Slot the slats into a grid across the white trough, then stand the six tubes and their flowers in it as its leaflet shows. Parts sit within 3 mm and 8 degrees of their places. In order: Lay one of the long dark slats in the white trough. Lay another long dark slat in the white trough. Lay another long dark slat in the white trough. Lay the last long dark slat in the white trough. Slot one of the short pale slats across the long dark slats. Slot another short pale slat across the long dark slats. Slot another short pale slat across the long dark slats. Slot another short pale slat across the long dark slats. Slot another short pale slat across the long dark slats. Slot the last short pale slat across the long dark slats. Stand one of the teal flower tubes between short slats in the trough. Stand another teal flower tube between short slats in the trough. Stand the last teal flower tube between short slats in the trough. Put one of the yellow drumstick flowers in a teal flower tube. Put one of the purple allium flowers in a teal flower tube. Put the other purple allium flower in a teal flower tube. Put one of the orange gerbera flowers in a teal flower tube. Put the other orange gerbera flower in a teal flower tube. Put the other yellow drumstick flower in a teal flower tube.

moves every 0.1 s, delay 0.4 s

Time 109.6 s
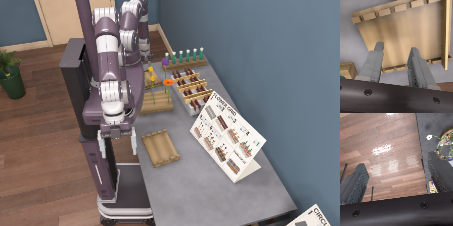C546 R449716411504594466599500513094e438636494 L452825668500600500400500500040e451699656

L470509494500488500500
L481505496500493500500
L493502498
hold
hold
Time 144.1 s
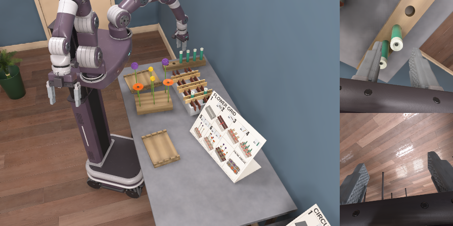C546 R389716474495594466599500487094e400636556 L516815715500600500437500578045e483703688

L500513499
L500505499
hold
hold
L499499499500501500475
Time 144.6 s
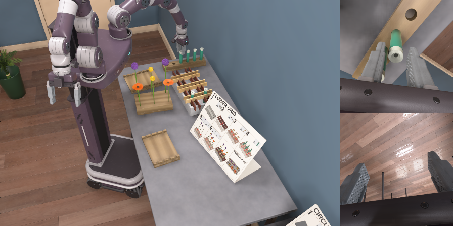C546 R389716474495594466599500487094e400636556 L515826715500600499437500578036e484713689

hold
hold
hold
hold
hold
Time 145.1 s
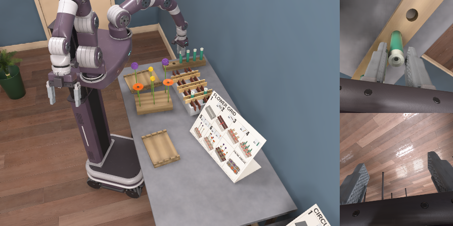C546 R388716474495594466599500486094e400636556 L516827715500600499438500579021e484713689

L499486500
L500473498
L502464489500502500500
L505460478500506501500
L509463466500509501500
L511469456499511501500
L513474452499513500500
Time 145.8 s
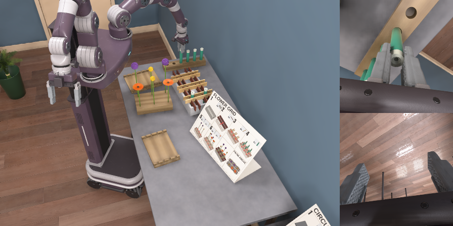C546 R389716474495594466599500486094e400636556 L516819714500600500438500579021e484708688

L515477452499514500500
L515479451499514500500
L516481450499514500500
L518486450500515500500
L519491449500515500500
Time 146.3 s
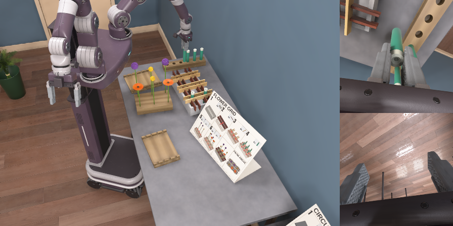C546 R389716473495594466599500486094e400636556 L522802693500600501455500589021e486689675

L519498448499514500500
L519504448499514500500
L519507450499513500500
L518507452499511500500
L516506461499509500500
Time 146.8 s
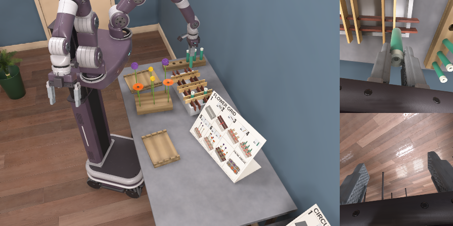C546 R388716473495594466599500486094e400636556 L531795666500600501481499598021e490682657

L512505472500506499500
L506502486500503499500
L501500496
hold
hold
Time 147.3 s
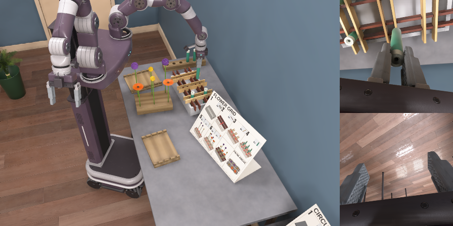C546 R389716473495594466599500487094e400636556 L541798641499600501501499600021e495688642

hold
hold
L499504501499500500500
L498509502
L498511502499499499500
L499512501
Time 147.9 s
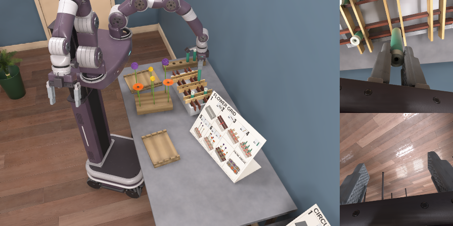C546 R389716473495594466599500486094e400636556 L542799639500600501503499600021e496690639

L499514501500500500500
L499516500
L499525500
L499533500
L499534500
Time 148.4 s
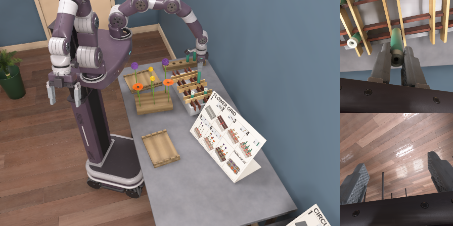C546 R389716473495594466599500487094e400636556 L542805639500600499502501600021e498695640

L500531500
L500524500
L499516500
L498507500
hold
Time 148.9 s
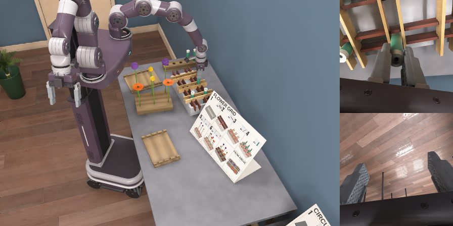C546 R389716473495594466599500487094e400636556 L542821639499600500502501600021e500710640

hold
hold
hold
L499499501
hold
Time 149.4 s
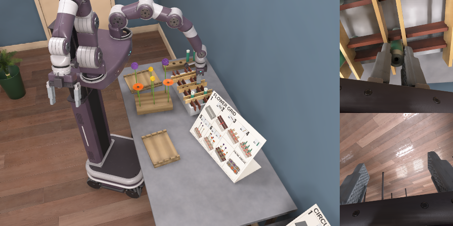C546 R389716473495594466599500486094e400636556 L542827639500600500502500600021e500714640

hold
hold
L499499500500500500513
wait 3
L499493501
L499482501
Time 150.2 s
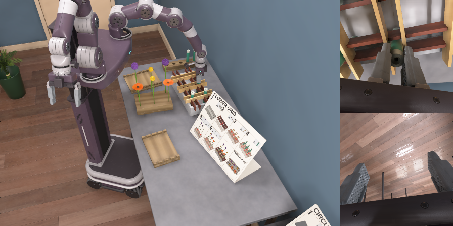C546 R389716473495594466599500486094e400636556 L542827639500600500502500600032e500714640

L498470506500498500500
L496463516500494500500
L494466528500491500511
L491477541500490500500
L491488549500489501500
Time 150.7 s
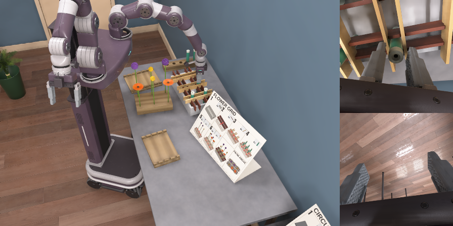C546 R389716473495594466599500486094e400636556 L542824640500600500502500600034e500711640

L490495551500488501500
L490499552500487500500
L490502552501487500500
L490504551501487501500
L490505551501487501500
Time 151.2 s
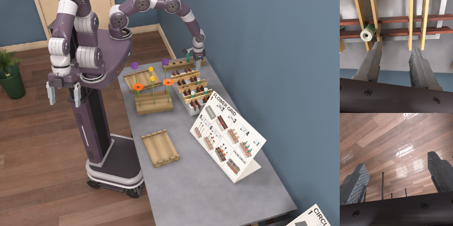C546 R388716473495594466599500487094e400636556 L539809660500600499484501599045e496697655

L490505552501487500500
L489506551501487500500
L490507551501488500500
L490507550501490500500
L491506544501492500500
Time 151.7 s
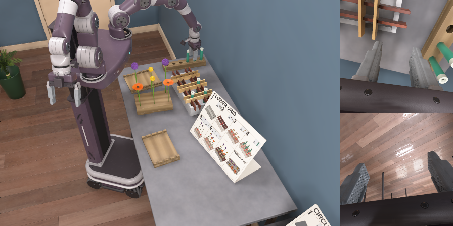C546 R389716473495594466599500487094e400636556 L534811685500600499462501593045e494700669

L493504533501494499500
L495502521501496499500
hold
hold
hold
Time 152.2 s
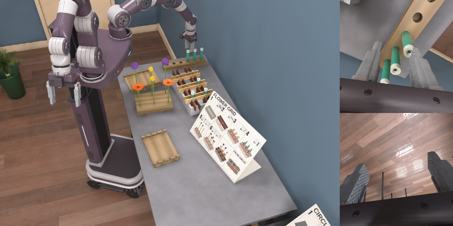C546 R389716474495594466599500487094e400636556 L529815712500600499444501583045e488709684

L500499500
hold
hold
L499509499500500500491
L499519499
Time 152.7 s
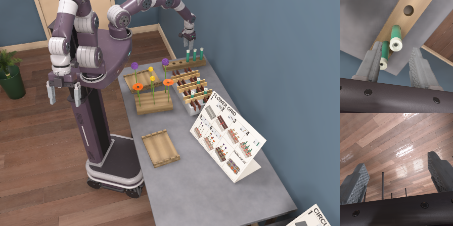C546 R389716474495594466599500486094e400636556 L528815718500600500441500581045e487711687

L499523498
L500520499
L500513500
L499505499
L499500499
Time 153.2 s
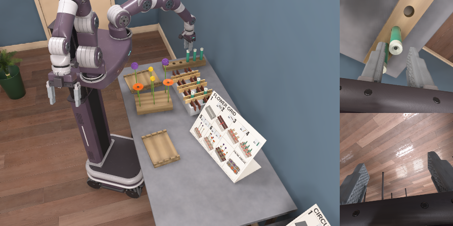C546 R388716474495594466599500487094e400636556 L528821718500600500441500581036e487718687

hold
L499499500500500500475
hold
hold
hold
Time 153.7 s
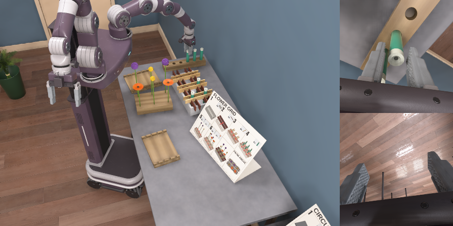C546 R389716474495594466599500486094e400636556 L528826718500600500441500581036e487722687

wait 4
L500499498
hold
L499499499
hold
hold
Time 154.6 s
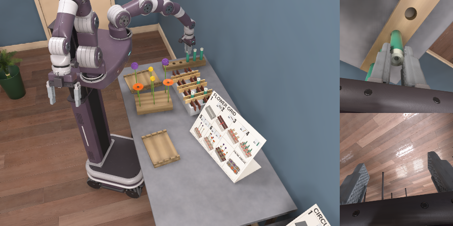C546 R389716474495594466599500487094e400636556 L528826718500600500441500581021e487722687

L499487499
L499475498
L498467489500504500500
L497464479500510501500
L497468470499514501500
